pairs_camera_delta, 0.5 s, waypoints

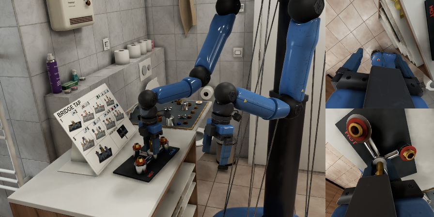R -45 171 1252, 7 93 36, -71 -21 68, 38. L 183 163 1050, -11 96 27, -44 -29 85, 94. Base. Camera 1564, -7 -93 -36

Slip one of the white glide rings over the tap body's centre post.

R: position x=-1 y=-6 z=-3 grip=+16 | L: position x=+0 y=+0 z=+0 | base forward=+0 left=+0 turn_left=+0.0
